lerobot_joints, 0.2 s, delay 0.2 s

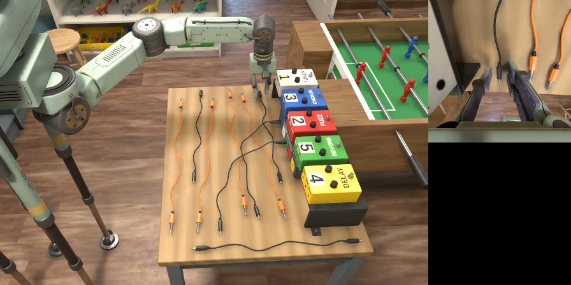R joints -55 98 90 65 -94 -90 -98, 831 256 37, 6 5 -100, -100 3 -5, 29. Torso joints 611. Base. Camera 583 -745 843, 5 68 -73, 100 -8 0
{"j1.pos": -55.3, "j2.pos": 97.9, "j3.pos": 90.4, "j4.pos": 65.3, "j5.pos": -94.0, "j6.pos": -90.3, "j7.pos": -98.3, "grip.pos": 24, "t1.pos": 611.1, "forward.pos": 0.0, "left.pos": 0.0, "turn_left.pos": 0.0}

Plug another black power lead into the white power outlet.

{"j1.pos": -55.5, "j2.pos": 96.5, "j3.pos": 90.8, "j4.pos": 66.1, "j5.pos": -92.9, "j6.pos": -89.2, "j7.pos": -98.8, "grip.pos": 21, "t1.pos": 611.2, "forward.pos": 0.1, "left.pos": 0.0, "turn_left.pos": 0.0}
